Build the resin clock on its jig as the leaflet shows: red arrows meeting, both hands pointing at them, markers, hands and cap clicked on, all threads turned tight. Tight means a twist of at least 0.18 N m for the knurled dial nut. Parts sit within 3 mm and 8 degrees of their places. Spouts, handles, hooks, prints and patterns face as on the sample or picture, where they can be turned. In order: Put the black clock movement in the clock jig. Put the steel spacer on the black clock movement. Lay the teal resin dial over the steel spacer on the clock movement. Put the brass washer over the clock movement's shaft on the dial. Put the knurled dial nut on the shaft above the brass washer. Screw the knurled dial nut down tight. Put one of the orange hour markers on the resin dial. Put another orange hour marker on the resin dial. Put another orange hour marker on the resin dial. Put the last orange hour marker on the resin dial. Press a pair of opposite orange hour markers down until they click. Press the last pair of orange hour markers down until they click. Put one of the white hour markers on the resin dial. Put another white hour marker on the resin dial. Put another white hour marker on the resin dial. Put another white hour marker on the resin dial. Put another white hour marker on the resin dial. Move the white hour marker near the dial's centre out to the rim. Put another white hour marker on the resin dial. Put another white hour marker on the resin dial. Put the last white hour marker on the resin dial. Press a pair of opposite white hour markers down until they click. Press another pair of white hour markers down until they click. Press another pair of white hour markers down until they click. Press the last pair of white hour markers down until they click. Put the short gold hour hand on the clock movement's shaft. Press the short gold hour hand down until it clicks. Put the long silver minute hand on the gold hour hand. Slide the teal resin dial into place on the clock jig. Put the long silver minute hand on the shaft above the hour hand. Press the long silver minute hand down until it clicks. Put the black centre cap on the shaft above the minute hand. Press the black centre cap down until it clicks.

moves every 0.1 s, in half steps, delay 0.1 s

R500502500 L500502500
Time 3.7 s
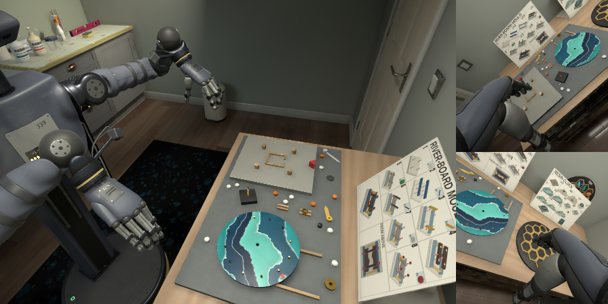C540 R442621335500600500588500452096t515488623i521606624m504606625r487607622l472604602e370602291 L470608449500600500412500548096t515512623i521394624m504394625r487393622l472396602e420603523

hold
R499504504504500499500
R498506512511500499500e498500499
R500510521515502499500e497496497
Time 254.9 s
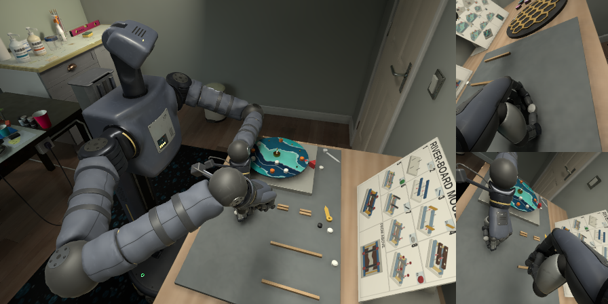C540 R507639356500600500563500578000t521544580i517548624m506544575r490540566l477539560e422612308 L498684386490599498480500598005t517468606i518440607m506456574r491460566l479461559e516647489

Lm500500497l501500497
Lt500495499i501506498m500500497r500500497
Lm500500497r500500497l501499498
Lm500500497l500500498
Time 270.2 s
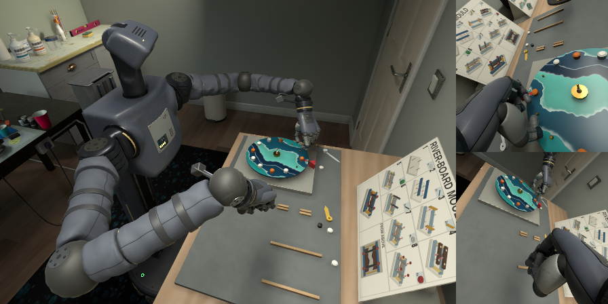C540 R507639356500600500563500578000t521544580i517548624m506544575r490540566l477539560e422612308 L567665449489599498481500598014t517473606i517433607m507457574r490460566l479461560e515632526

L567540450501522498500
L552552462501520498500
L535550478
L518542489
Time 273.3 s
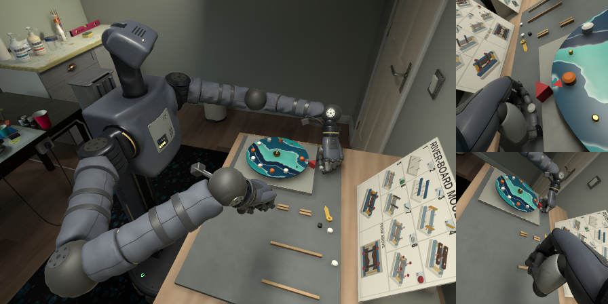C540 R507639356500600500563500578000t521544580i517548624m506544575r490540566l477539560e422612308 L583683437489599500498500600008t518470606i518438608m507457574r490460566l478461560e520635500

L494506500t500497500
Li499500500
Lt500499499i500502499l501500499
Lt500497498i500505498m500500497r500500498l501500498
Lt501496498i501506498r500500497l501500497
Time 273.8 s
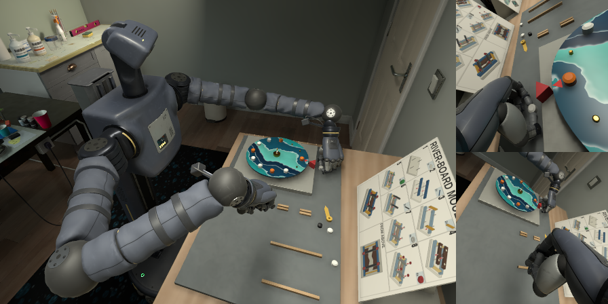C540 R507639356500600500563500578000t521544580i517548624m506544575r490540566l477539560e422612308 L583684437489599500498500600005t517468606i518440607m507457574r490460566l479461560e520635500

Lm500500497r500500497
Lt500495498i501506498m500500497r500500497l501500497
Lm500500497r500500497
Lm500500497r500500497l501500497
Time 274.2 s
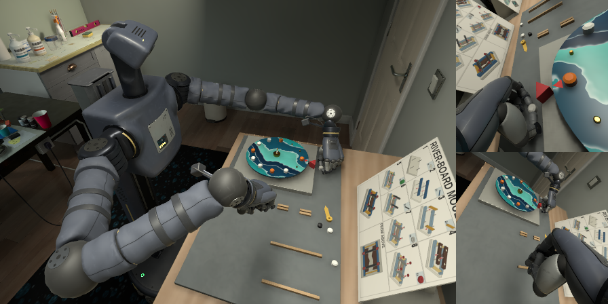C540 R507639356500600500563500578000t521544580i517548624m506544575r490540566l477539560e422612308 L583684437489599500498500600004t518467606i518441607m507457570r490460562l479461556e520635500

L495506503500500500500m500500497r500500497
Lm500500497l500500498
Lm500500497r500499497l500499498
hold
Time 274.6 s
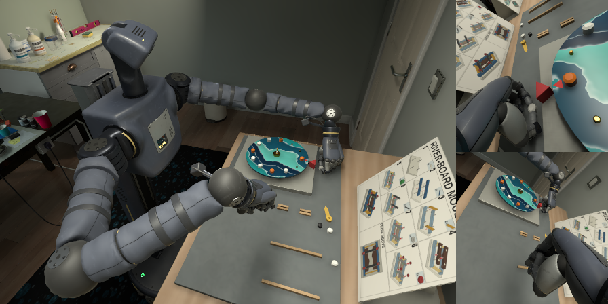C540 R507639356500600500563500578000t521544580i517548624m506544575r490540566l477539560e422612308 L583684437489599499498500600004t518467606i518441607m507457566r490460559l479461553e520635499

Lm500499498
L493504502m500499498r499499499l500499499
L493500502
L495494503
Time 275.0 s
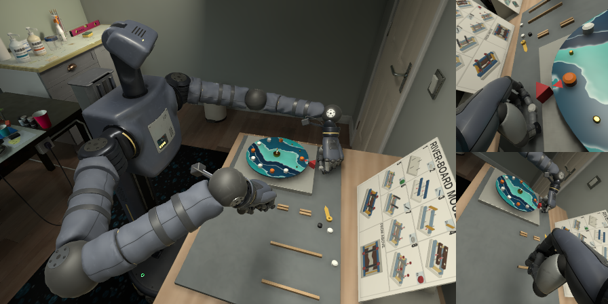C540 R507639356500600500563500578000t521544580i517548624m506544575r490540566l477539560e422612308 L583683437489599499498500600004t518467606i518441608m507456563r490459557l479459552e520635500

L495490503m500499499r500498499l500499499
L493482502t500498499i501505498
L493472502t500500499i501504499m500500501r500499500l500499500e504480487
L492456506m500501503r500500502l500500502e503472497
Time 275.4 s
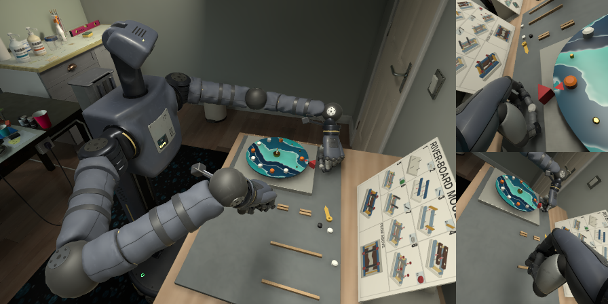C540 R507639356500600500563500578000t521544580i517548624m506544575r490540566l477539560e422612308 L583681437489599500498500600005t518467606i518441608m507455562r490457556l478458551e520634500

L488434511l501501502
L472436529i500503498m500500503r500500502l501501502
L448458551
L434484569t500498500m500500501
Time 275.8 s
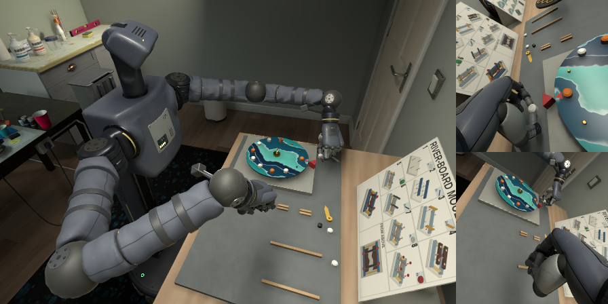C540 R507639356500600500563500578000t521544580i517548624m506544575r490540566l477539560e422612308 L578668443490599500498500600005t518468606i518441608m507456566r490458559l479459553e519630512

L430496574t500498499i501504498
L431500572t500497499i501505498m500500499r500500499l500500499e464508587
L432502566t500496498m500500498r500500498e462500580
L442502557i501506497m500500497r500499498l500499498e466504560
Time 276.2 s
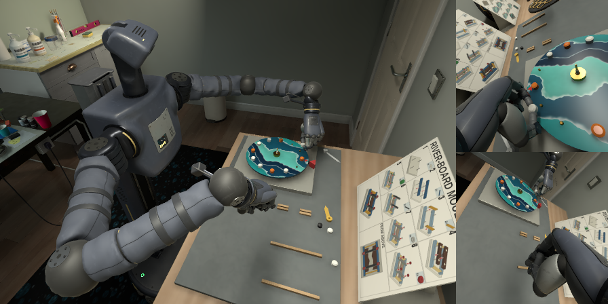C540 R508639356500600500563500578000t521544580i517548624m506544575r490540566l477539560e422612308 L565667456490600500497500600004t518467606i518441608m507456566r490458558l478459553e513632529

L457504543t500495498e475506538
L475504526m500499498r500499499
Lt500497498
Lt500499499i501504498
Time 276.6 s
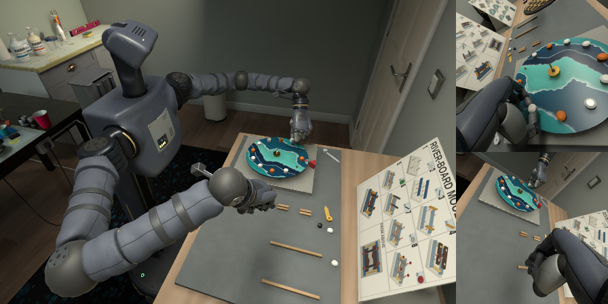C540 R507639356500600500563500578000t521544580i517548624m506544575r490540566l477539560e422612308 L558668464490599499497500600005t517467606i518441608m507455563r490457557l478458551e506632541

Lm500501502r500501501l500501501
L497500501m500501503r500501502
Li500503498l501501502
Lm500500502
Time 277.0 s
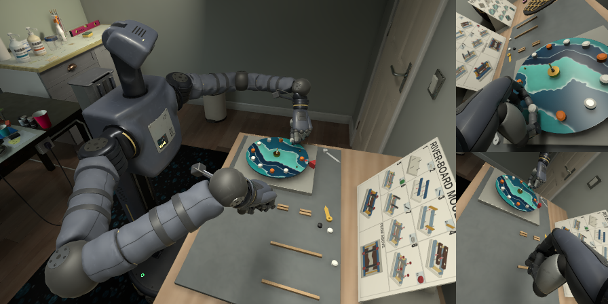C540 R507639356500600500563500578000t521544580i517548624m506544575r490540566l477539560e422612308 L558668464489599500498500600004t518467606i518441608m507456565r490458558l478459552e506632541

L497500501
hold
hold
L500506500
L502512501
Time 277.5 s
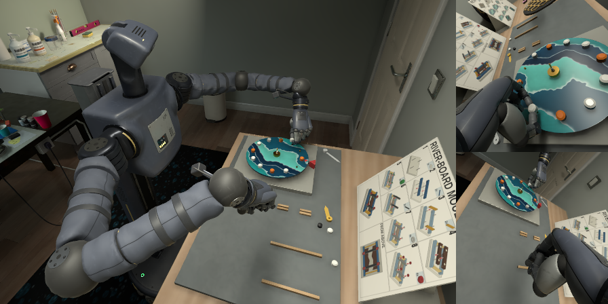C540 R507639356500600500563500578000t521544580i517548624m506544575r490540566l477539560e422612308 L558668464489599500498500600004t517467606i518441608m507456566r490458559l479459553e506632541

L500518500
L498518499
L497516501
L497514501
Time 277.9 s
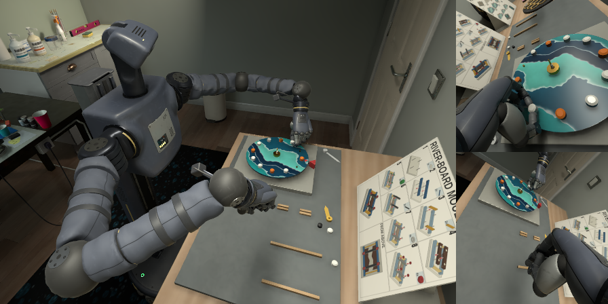C540 R507639356500600500563500578000t521544580i517548624m506544575r490540566l477539560e422612308 L559671464489599500498500600004t517467606i518441608m507456566r490458559l479459553e506634541

hold
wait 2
Ri500501500
Rt500500508i499509502
Rt498491529i497528504
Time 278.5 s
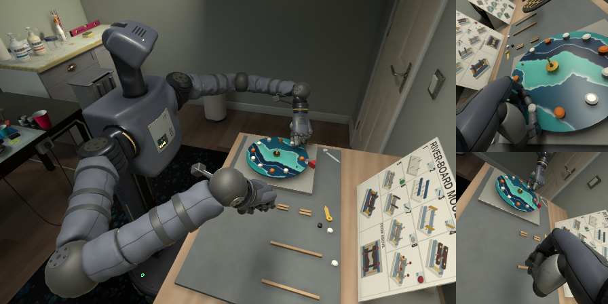C540 R507639356500600500563500578000t521544580i517548624m506544575r490540566l477539560e422612308 L559672464489599500498500600004t517467606i518441608m507456566r490458559l479459553e506634541

Rt496467543i498545502l501500500
Rt495449534i499547497
Rt496455515l501500500
Rt498472500
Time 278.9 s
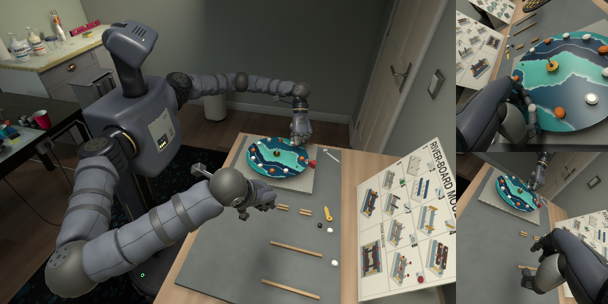C540 R507639356500600500563500578049t516506626i515597626m506544575r490540566l478539560e422612308 L559672464489599500498500600004t517467606i518441608m507456566r490458559l479459553e506634541

hold
hold
hold
Rt500499500
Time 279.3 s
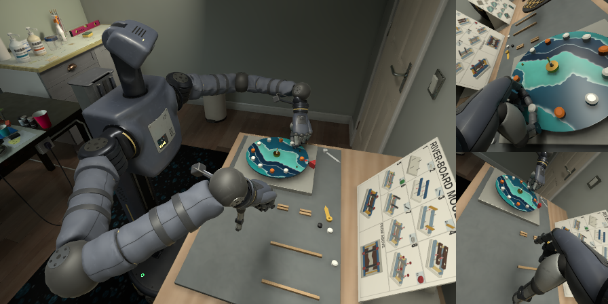C540 R507639356500600500563500578071t515488623i515605624m506544575r490540566l478539560e422612308 L559672464489599500498500600004t517467606i518441608m507456566r490458559l479459553e506634541

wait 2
R513510504500502500500t500504501i500492501 Li501503499r500500501
R532520506500506500500t500512501i500484500 Lt500499500i500501500r500500501
R555534511502516501500t500514501i500485497 Lt500501500i500499500r500500499
R572544513504524501500t500512501i500487489 L499500502t500503500i500498499r500500499
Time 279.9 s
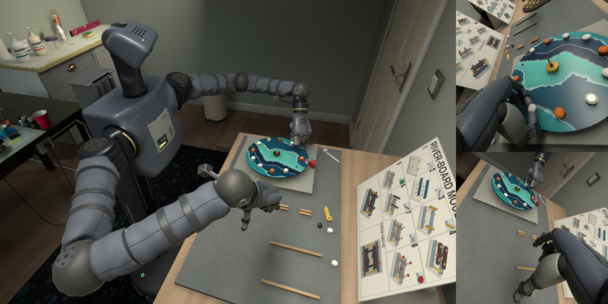C540 R512641357500600500565500576059t515494624i515592625m506544575r490540566l478539560e425612309 L559672464489599500498500600005t517467606i518440608m507456566r490458559l479459553e506634541

R582552514504530499500t500506499i501488484 L499486504499500497500t500504500i500497499
R586554515504532499500t500502497i501489487 L496470513t500505500i500496500
R586552515504532501500t500505493i501490493 L491458541499500496500i499495500m500501504r500500502l500500502
R585552517504532501500t500510485i501490498 L489456572501500492500m500501505r499500503l500500503
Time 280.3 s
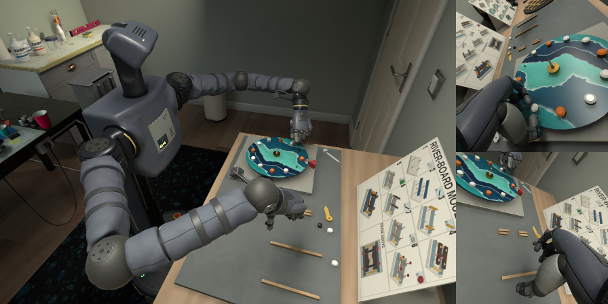C540 R533653360498600504582499558039t516506623i516575608m506544575r490540566l478539560e440616314 L558667467491600499498501600013t518473606i518435607m507456567r490458559l479460554e505632544

R585550517504532501500t501511484i501495500 L489456593501500492500m500500506r500502506
R585552517504532501500t501510488i501496500e571512546 L486460596501500492500l500500503
R586552515504532501500t501509495i500498500e575514554 L486460594501500492500m500500503e464474541
R586552513504532501500t501510498e575520562 L488462589501500492500r500500502e465468537
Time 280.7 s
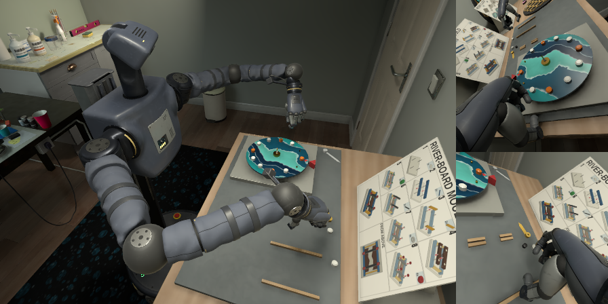C540 R549663363498600507591499540023t516518607i517569608m506544575r490540566l478539560e450618320 L557659485497600500498500600014t518473606i517433607m507456573r490460565l479460557e498628553

R584554514504532501500t499500499i500496499m500500499r500500499 L491470568l500501501e479478520
R575556514502528501500t500498500i500499500 L492484546
R558546510500516500500t500502500 L497492522
R534536507t501502500m500500501 Ll500500501
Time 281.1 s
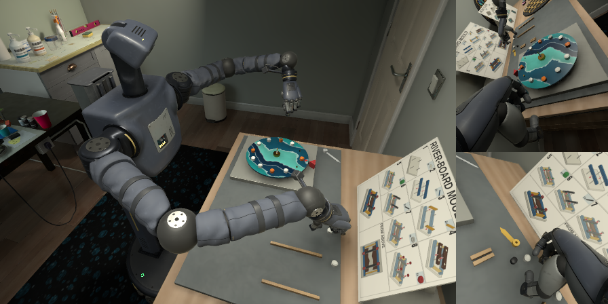C540 R567675366497599510598501520018t517522607i517567608m506544574r490540566l478539560e466623335 L556653498500600499497501600014t518473606i517433607m507457574r490460566l478461559e490623560

R514518502t501505500 L498500499
R499506502501502498500t500502499i500498499m501500500 Ll501500501
R496500501t500505499i501494498m500500497r500501498l501500498
R496500501t500501500i500499500m500500499r500500501l501500500
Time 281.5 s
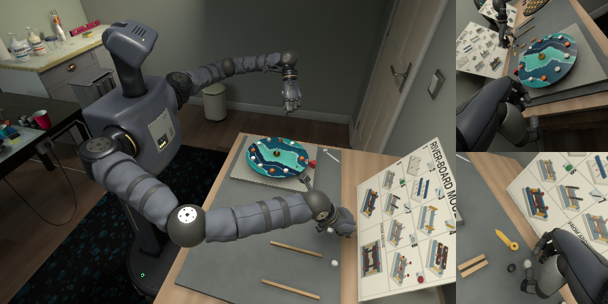C540 R570677366498599511598500519012t517527606i518565607m507543573r490540565l479539559e468624337 L556653498500600500498500600014t518473606i517433607m507457574r490460566l479461560e490623560

Ri500502501m500500501r500500501
Rm500500502l500500501
hold
L496502499
hold
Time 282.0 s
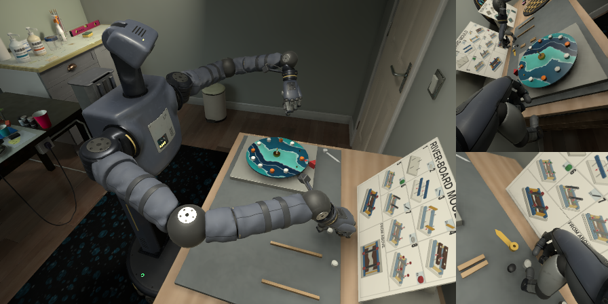C540 R570677366498599511598500519013t517527606i518566608m506543574r490540566l479539560e468624337 L556653498500600500498500600014t518473606i517433607m507457574r490460566l479460560e490623560

hold
hold
R496510501
R496522501
R496526501
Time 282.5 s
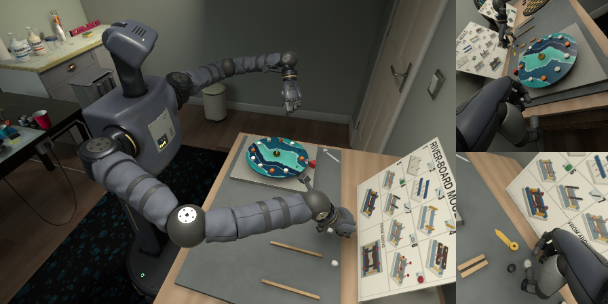C540 R570678366498599511598500519013t517527606i518567608m506543574r490540566l479539560e468624337 L556653498500600500498500600014t518473606i517433607m507457574r490460566l479460560e490623560

R496524501498500499500
R496518501
R496514501
hold
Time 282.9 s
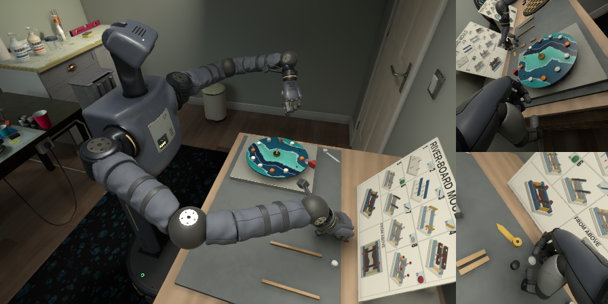C540 R570683366498599510598500519013t517527606i518567608m506543574r490540566l479539560e468627338 L556653498500600500498500600014t518473606i517433607m507457574r490460566l479461560e490623560

hold
Ri499501500
hold
Rt500504500i500496500
Rt500505500
hold
Ri500495500
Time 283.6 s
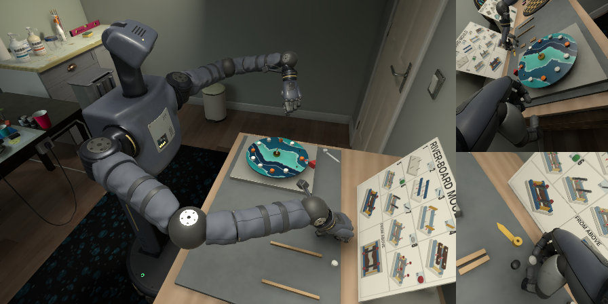C540 R570683366498599510598500519009t517530606i518564608m506543574r490540566l479539560e468627338 L556653498500600500498500600014t518473606i517433607m507457574r490460566l479460560e490623560

hold
Rt500502500
Rt500502500i500498500
Rt500499500
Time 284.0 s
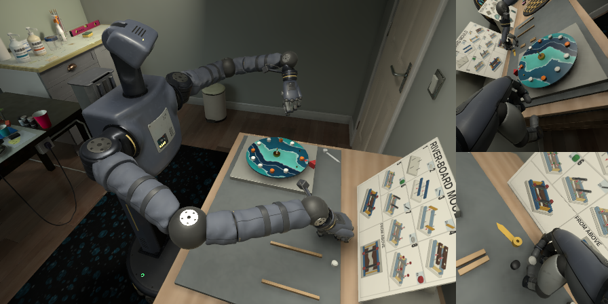C540 R570683366498599510598500519005t517532606i518561608m506543574r490540566l479539560e468627338 L556653498500600500498500600014t518473606i517433607m507457574r490460566l479460560e490623560

Rt501501499i501497499m500500498r500500498l500500499
Rt501504498i501494497m500500497r500500497l501500497
Rm500500497
Rt500505498i501494498m500500497r500500497l501501497
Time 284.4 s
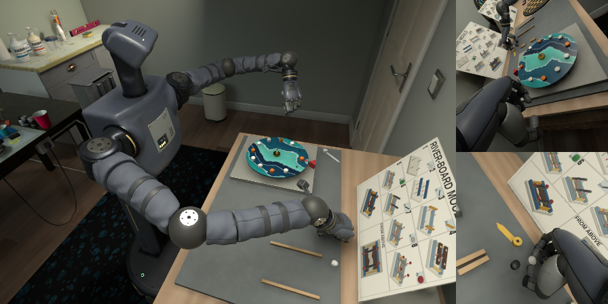C540 R570683366498599510598500519005t518532606i518560607m506543572r490540564l479539558e468627338 L556653498500600500498500600014t518473606i517433607m507457574r490460566l479460560e490623560

Rm500500497r500500497
Rm500500497l500500498
Ri501494498m500500497r500500497l500500498
hold
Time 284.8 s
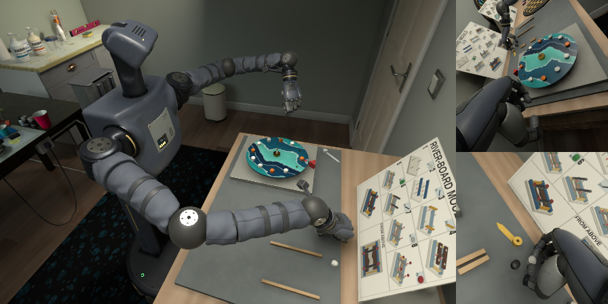C540 R570683366498599510598500519003t518533606i519560607m506543568r490540561l479540555e468627338 L556653498500600500498500600014t518473606i517433607m507457574r490460566l479461560e490623560

Rm500500497r500501497l500501498
hold
Rm500500497r500501498l500501498
R495500503
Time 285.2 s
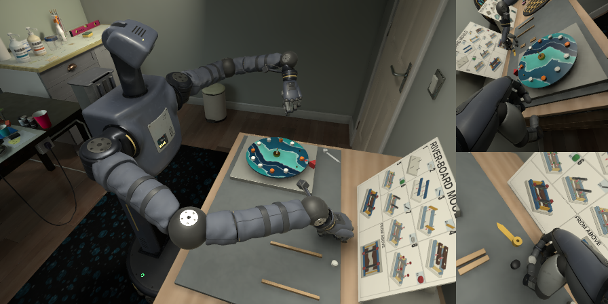C540 R570683366498599510598500519003t518533606i518560607m506543565r490541558l478541553e468627338 L556653498500600500498500600014t518473606i517433607m507457574r490460566l479460560e490623560

R495494503
R495490503m500501499r500501499l500501499
R497486503t500502499i500495498
R496474507t500501500i500497499m500501500
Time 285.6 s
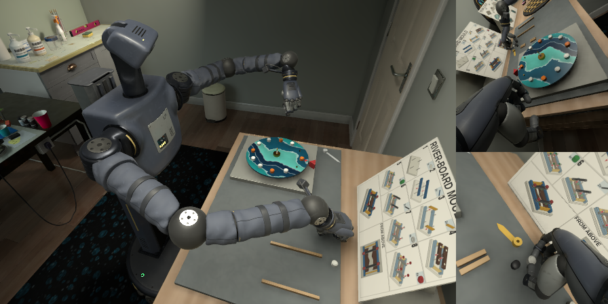C540 R570683366498599510598500519003t518533606i518559608m506544563r490541557l478541552e468627338 L556653498500600500498500600014t518473606i517433607m507457574r490460566l479460560e490623560

R495458515m500500502r500500501l501499501
R495440536m500500503r500500502l501499502
R492432563e520464521
R490446589e522464528
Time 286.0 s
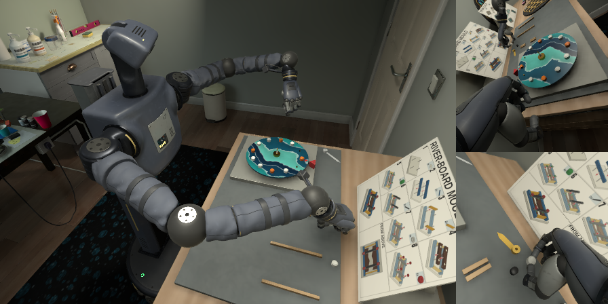C540 R569672371498599510598500519004t517533607i518560608m506544565r490542558l479541552e469620338 L556653498500600500498500600014t518473606i517433607m507457574r490460566l479460560e490623560

R487472605
R487492613
R489498614
R488500616
